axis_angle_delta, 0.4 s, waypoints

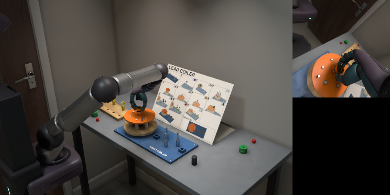R 512 -59 937, 0 1 -100, -31 95 0, 26, tips 15 25 125, 24 67 126, 6 66 126, -10 40 66, -22 39 59. Base. Camera -463 -1225 1733, 59 68 -44, 74 -68 -5

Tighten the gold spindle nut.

position: -0.1 0.0 0.0; rotation: -0.01 0.01 -1.00 44.1; gripper: 0.8; thumb: 0.1 1.7 -0.4; index: -0.1 -0.9 -0.2; middle: 0.0 -0.6 -0.3; ring: 0.0 0.0 -0.4; little: 0.1 0.0 -0.3
base: 0.0 -0.1 0.0
